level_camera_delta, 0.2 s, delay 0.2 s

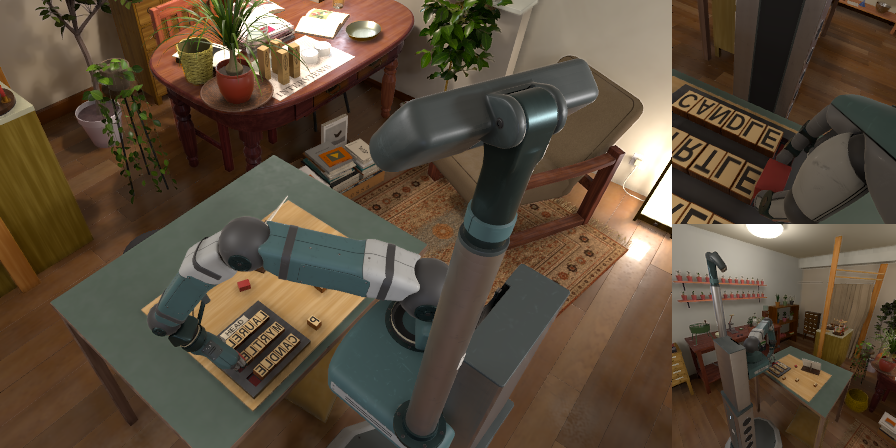R -219 1178 667, 19 90 38, 76 12 -65, 17, tips 15 25 124, 15 71 125, 7 44 68. Base. Camera 1247, 2 72 70, 100 -3 0

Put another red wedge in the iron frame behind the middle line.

R497503499499499501485t500504499i500496499m500500500 B500500500
